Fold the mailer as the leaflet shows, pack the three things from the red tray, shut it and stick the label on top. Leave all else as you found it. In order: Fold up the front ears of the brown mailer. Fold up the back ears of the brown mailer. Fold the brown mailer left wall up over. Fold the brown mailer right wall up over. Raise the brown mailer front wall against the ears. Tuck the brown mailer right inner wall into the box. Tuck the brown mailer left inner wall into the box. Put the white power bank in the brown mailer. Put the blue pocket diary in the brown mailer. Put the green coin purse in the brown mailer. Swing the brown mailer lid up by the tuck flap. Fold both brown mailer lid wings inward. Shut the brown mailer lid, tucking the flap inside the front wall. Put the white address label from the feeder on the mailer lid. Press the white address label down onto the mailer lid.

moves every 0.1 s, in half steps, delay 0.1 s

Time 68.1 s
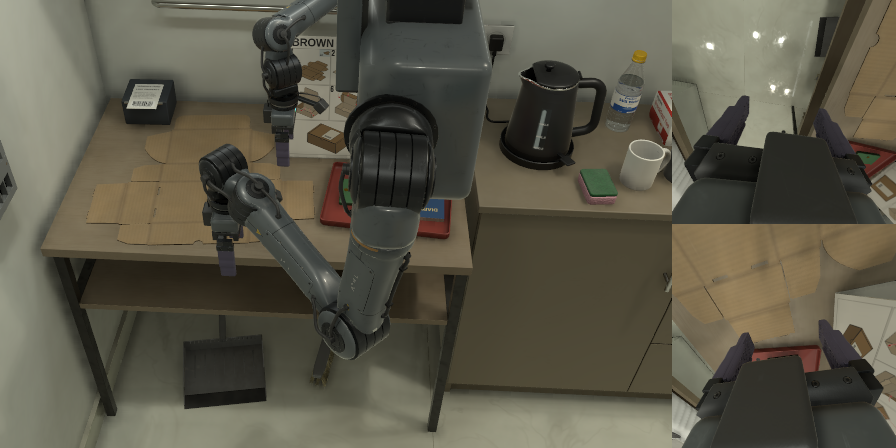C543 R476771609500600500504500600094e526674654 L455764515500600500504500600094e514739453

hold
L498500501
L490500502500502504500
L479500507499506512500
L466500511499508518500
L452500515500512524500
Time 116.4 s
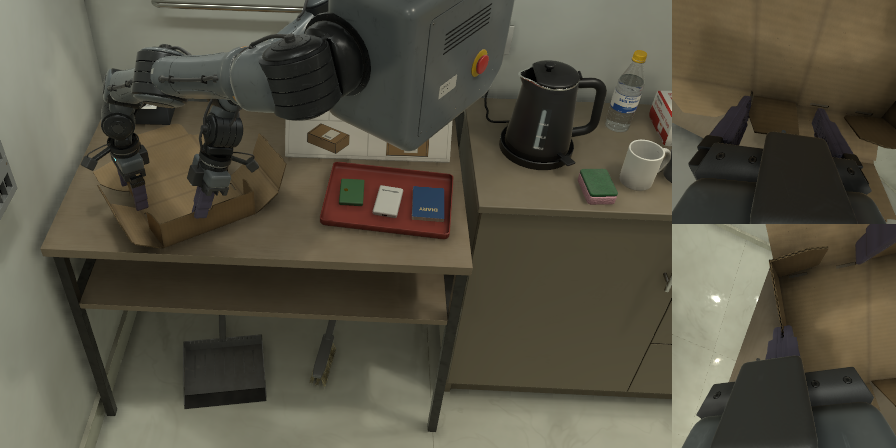C543 R430782564470594481448500585002e502687622 L388789588500600500552501415089e427677539

L513480481
L516480477e471480461
L521480473
L523482468
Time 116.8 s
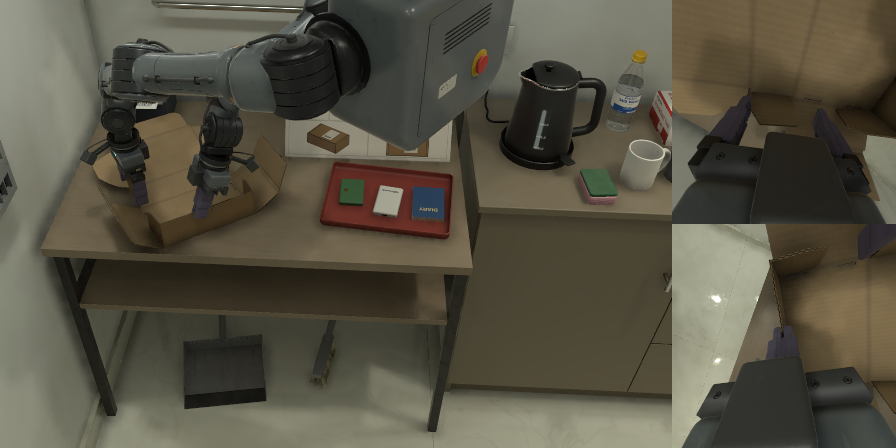C543 R430782564470594481448500585002e502687622 L389784586499600501552502415090e420672532

L524486462
L527492459
L528496456
L529500453
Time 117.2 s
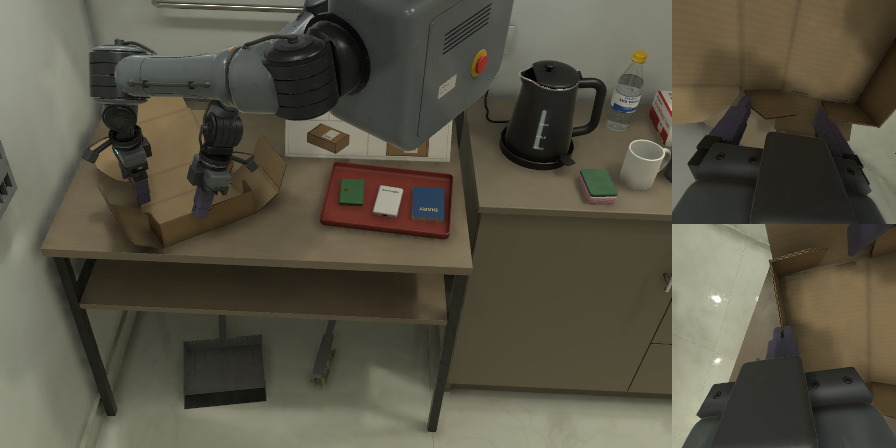C543 R430782564470594481448500585002e502687622 L392779581498600502552503415090e415667522

L529504453
L530510455
L528516456494500496493
L526520461
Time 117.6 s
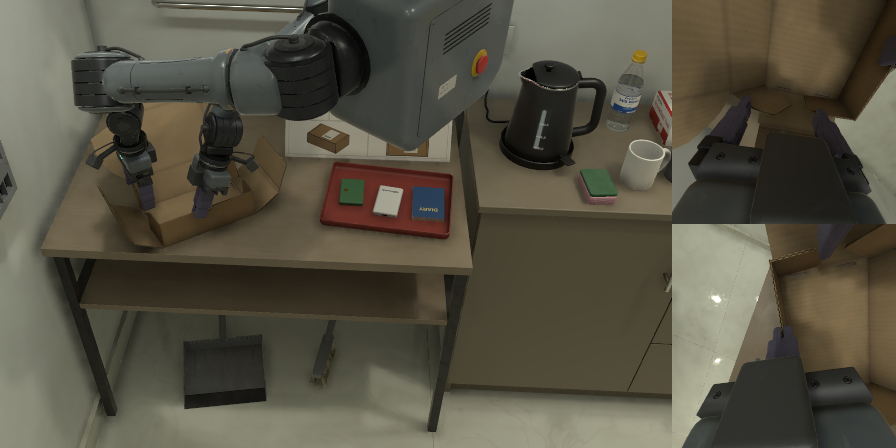C543 R430782564470593481448500585002e502687622 L397777574498600503552503415089e411665513

L524524467494500496486
L521526479
L519524489
L515518495
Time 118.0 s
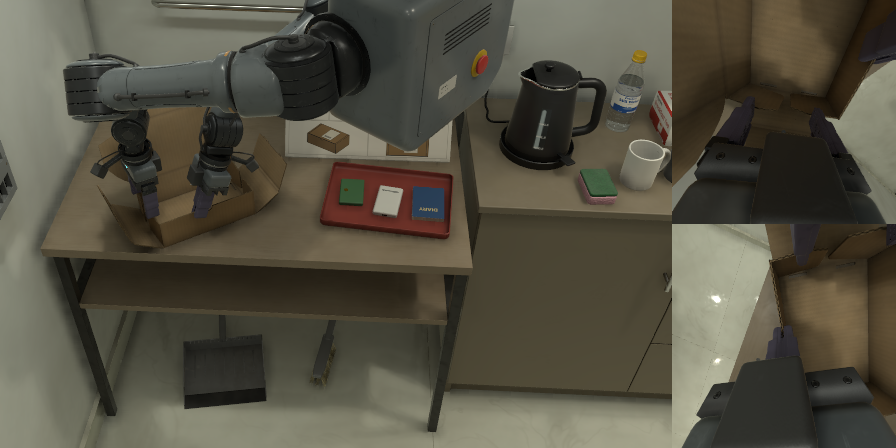C543 R430782564470593481448500585002e502687622 L400779568498600502552503415074e410665508

hold
hold
hold
hold
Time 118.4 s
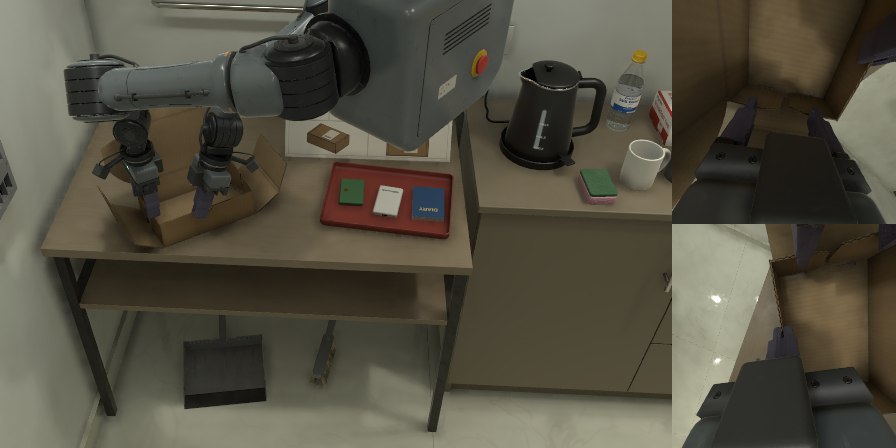C543 R430782564470594481448500585002e502687622 L400779569498600501553502415073e410666509

hold
R507518501501500497526
R505516502
hold
R508510503503500497540
R519484507503502497540
R533450509499506498537
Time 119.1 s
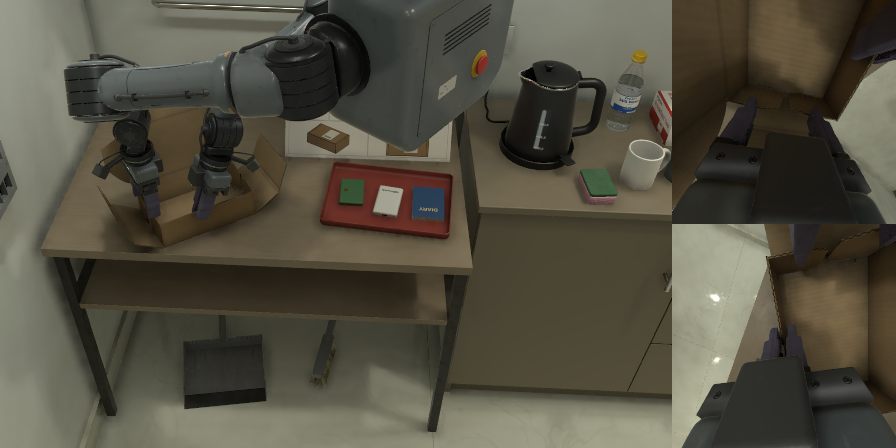C543 R431782564471594482448500585019e502687622 L400779568498600501553502415074e410666509

R561448518495532494500e531490558
R586464520487558486500e545510554
R602476517484574483500e556528549
R608484523483582482500e561536542
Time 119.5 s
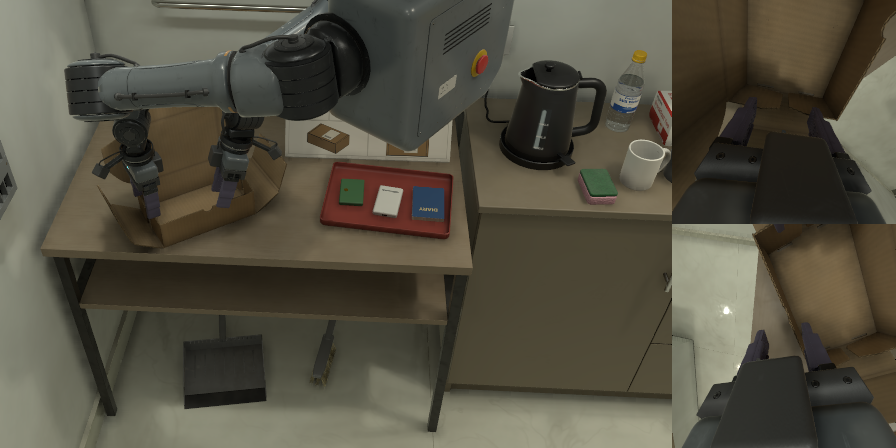C543 R445772568472595485477508597049e509686633 L401779568499600501553501415074e410665509

R607492532483580482500e567536540
R605500542485576483500e574530541
R596510555486568484500e579522543
R587520565487560486500e588516548
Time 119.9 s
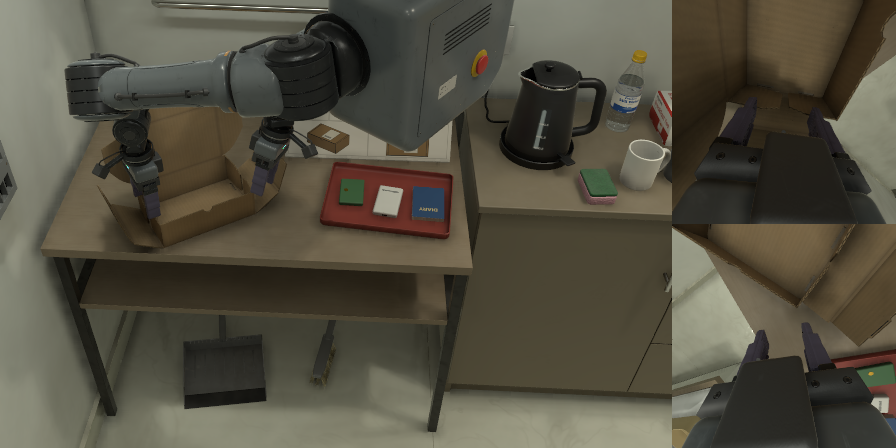C543 R467770576476596489536519591049e524693643 L401779568499600501553501415074e410665509

R578528574490552487500e590508547
R573530577491546489500
R566530582491542491500
R559532585491540491500
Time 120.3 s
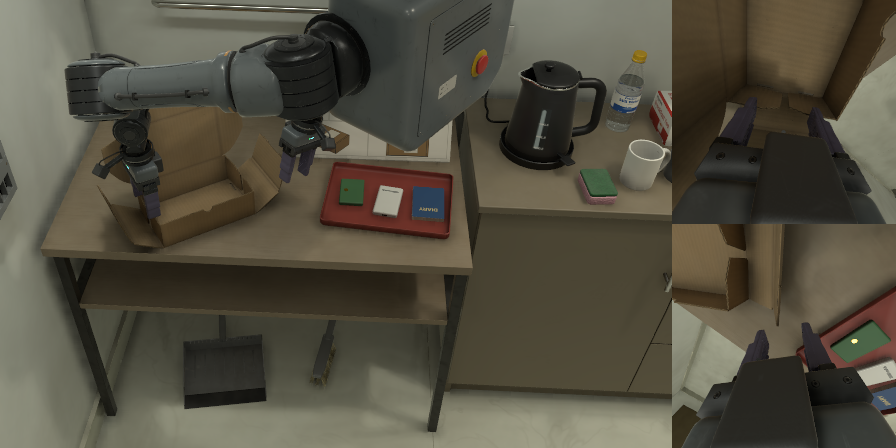C543 R483776592480598490570521568049e544695653 L401779568499600500552501415074e410665509

R530530585492530493500
R501528583496520495500
R475524580e503484512
R458520568499502503500e488486508
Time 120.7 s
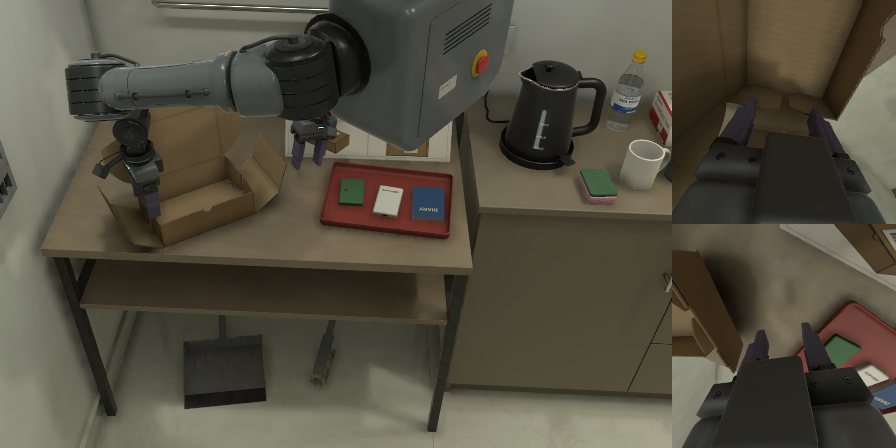C543 R487782611483598489583521551049e559693658 L401779568499600500552501415074e410665509

R447510538491500515500
R443502504482500528500
R442498478476500540500
R439492464473500546500
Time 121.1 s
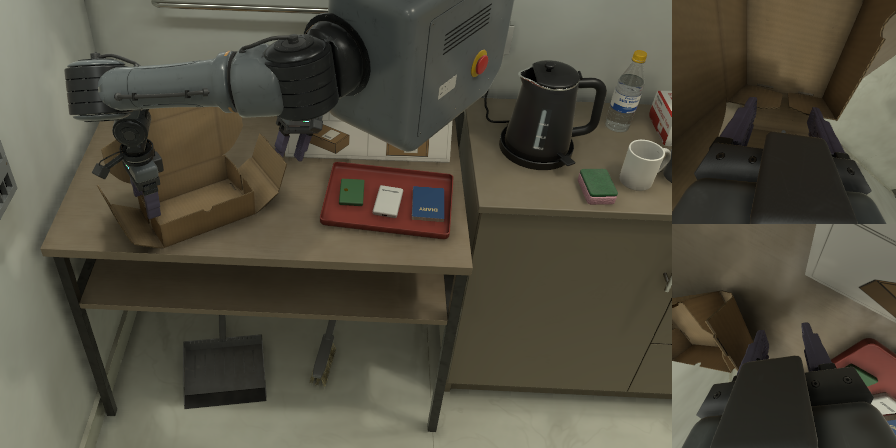C543 R474784617468593480579537548049e560692659 L401779568499600501552501415074e410666509

R445490462476500540500
R446492463484500527500
R445494462491500515500e473518484
R447494463496500506500e458514486
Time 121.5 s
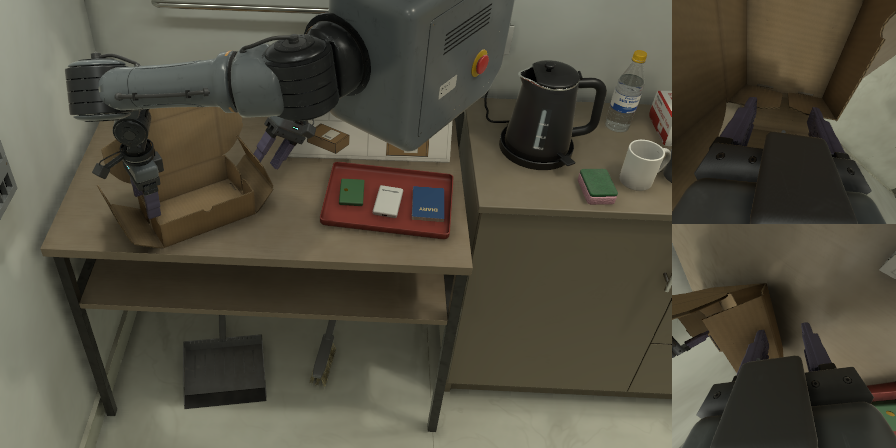C543 R461782610447578467567563541049e565697656 L401779568499600500552501415074e410665509

R451490465e451512485
R457488469e452508487
R475494479
hold
